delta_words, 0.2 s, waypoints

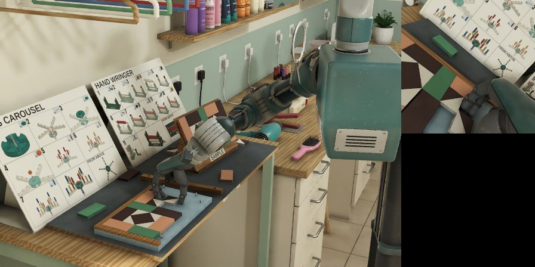R -77 686 1390, -5 100 3, -90 -6 42, 45, tips 15 11 125, 24 72 126, 6 71 126, -10 42 58, -22 41 53. Base. Camera 1609, 0 34 94, 100 -1 0

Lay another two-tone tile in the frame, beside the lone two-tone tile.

R left 3 up 6 away 5 tipaway 4 tipleft 10 close 1t500503500i499503500m500504500r500499505l501499505 B500500500
